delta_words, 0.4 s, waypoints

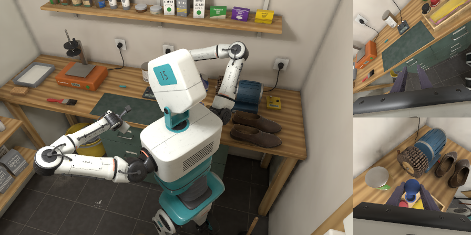R 144 947 1198, 50 85 15, 30 0 -95, 51. L -311 965 894, -4 76 65, 79 42 -45, 33. Base. Camera 1149, -2 72 69, 100 3 0

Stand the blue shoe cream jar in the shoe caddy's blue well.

R left 20 down 89 near 11 tipnear 1 tipleft 2 close 10 L right 0 tipaway 0 B500500500
